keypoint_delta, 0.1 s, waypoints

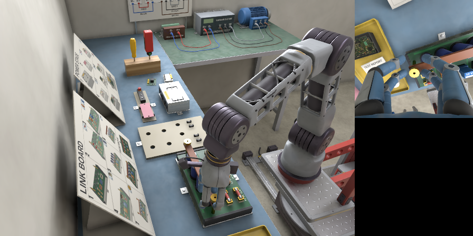R 84 615 437, -7 100 -1, 1 1 100, 34, tips 18 -25 146, 18 25 147, -18 24 146, -18 -24 147. Base. Camera 715, 0 62 79, 100 0 0

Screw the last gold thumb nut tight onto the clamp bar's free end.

R502500493537500506471500474t500501500i500499500m500500500r500500500 B500500500
